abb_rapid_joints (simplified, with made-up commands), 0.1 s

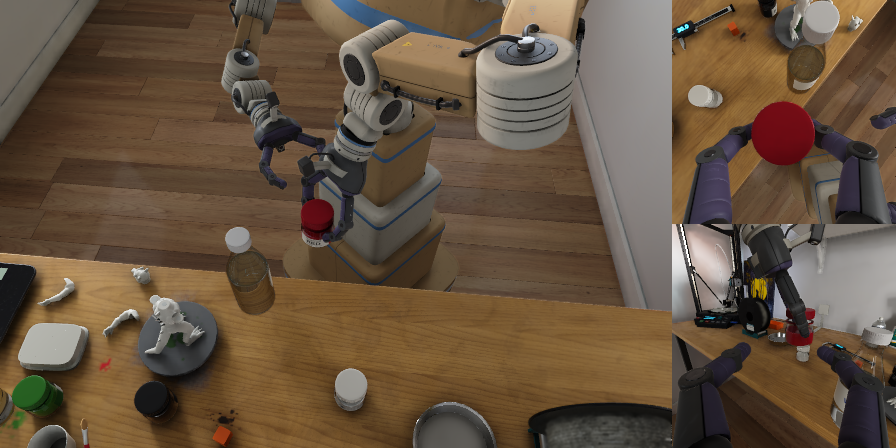R joints 16 13 -48 90 -29 10 108, 339 108 220, 23 97 0, 97 -23 0, 75, tips 0 -46 146, 0 46 146. L joints 100 32 -110 129 -72 -29 -93, 394 209 222, 44 -6 -90, -12 -99 0, 46, tips 0 31 146, 0 -31 146. Torso joints 639. Camera 682 577 882, -38 -43 -82, -74 67 0
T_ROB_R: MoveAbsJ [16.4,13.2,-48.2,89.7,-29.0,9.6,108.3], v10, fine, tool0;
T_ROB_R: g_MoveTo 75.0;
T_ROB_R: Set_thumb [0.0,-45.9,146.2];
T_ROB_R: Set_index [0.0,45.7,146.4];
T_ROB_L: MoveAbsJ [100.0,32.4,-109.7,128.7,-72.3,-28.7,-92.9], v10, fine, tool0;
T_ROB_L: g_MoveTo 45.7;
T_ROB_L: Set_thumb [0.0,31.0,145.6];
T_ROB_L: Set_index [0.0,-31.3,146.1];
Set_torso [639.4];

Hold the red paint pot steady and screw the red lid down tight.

T_ROB_R: MoveAbsJ [16.3,13.3,-48.2,89.8,-29.0,9.5,108.4], v10, fine, tool0;
T_ROB_R: g_MoveTo 74.6;
T_ROB_R: Set_thumb [0.0,-45.8,146.3];
T_ROB_R: Set_index [0.0,45.4,146.2];
T_ROB_L: MoveAbsJ [107.7,21.6,-114.7,134.8,-71.1,-25.4,-77.7], v500, fine, tool0;
T_ROB_L: g_MoveTo 30.8;
T_ROB_L: Set_thumb [0.0,8.6,138.8];
T_ROB_L: Set_index [0.0,1.3,135.3];
